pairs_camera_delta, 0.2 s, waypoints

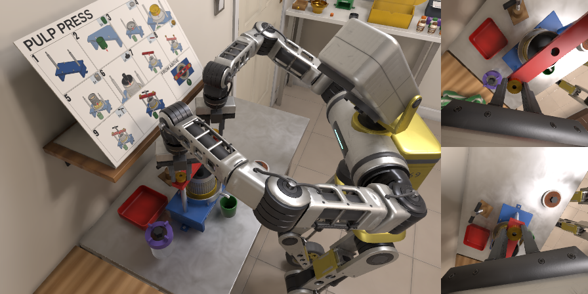R -19 -47 970, -4 67 74, 99 -5 11, 29. L -107 78 847, -4 68 73, 98 -9 15, 30. Base. Camera 894, -1 -71 -71

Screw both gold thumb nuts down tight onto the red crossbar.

R: position x=+0 y=+0 z=-1 rotation rx=-1.8 ry=+18.0 rz=+20.5 grip=-29 | L: position x=-1 y=+0 z=+0 rotation rx=-1.3 ry=+16.5 rz=+18.7 grip=-29 | base forward=+0 left=+0 turn_left=+0.0
